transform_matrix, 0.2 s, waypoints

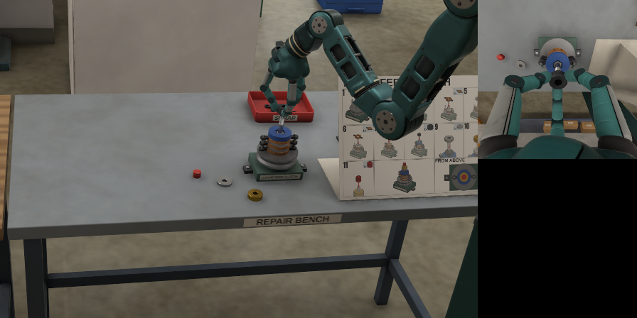R 475 -36 184, 0 0 -100, -96 -29 0, 23, tips 0 -19 151, 19 11 152, -15 9 151. Base. Camera -338 1473 1087, 44 -72 -53, -82 -57 9
matrix: 0.293 -0.956 -0.002 0.475 -0.956 -0.293 -0.003 -0.036 0.002 0.003 -1.000 0.184; gripper: 0.023; thumb: 0.000 -0.019 0.151; index: 0.019 0.011 0.152; middle: -0.015 0.009 0.151
base: 0.000 0.000 0.000

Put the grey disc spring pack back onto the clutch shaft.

matrix: 0.293 -0.956 -0.002 0.475 -0.956 -0.293 -0.003 -0.036 0.002 0.002 -1.000 0.176; gripper: 0.008; thumb: 0.001 0.004 0.138; index: -0.013 -0.009 0.128; middle: 0.014 -0.004 0.132
